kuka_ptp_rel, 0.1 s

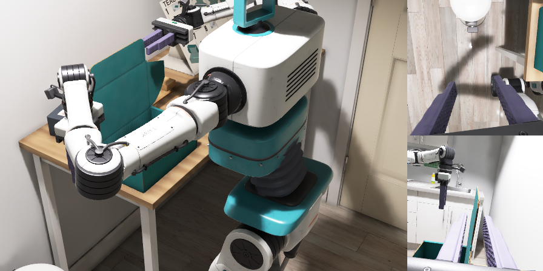R joints 81 59 -97 95 4 53 72, 473 -80 306, 2 100 -1, 100 -2 0, 28. L joints 88 86 -79 129 -85 97 -131, 321 362 198, 0 1 -100, 11 -99 -1, 64. Torso joints 371. Base. Camera -549 1179 1106, 45 -69 -57, -84 -54 0

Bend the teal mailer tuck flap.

R: PTP_REL {A1 0.03, A2 -0.39, A3 0.04, A4 0.22, A5 0.00, A6 -0.64, A7 0.03}
R: GRIP(24.9)
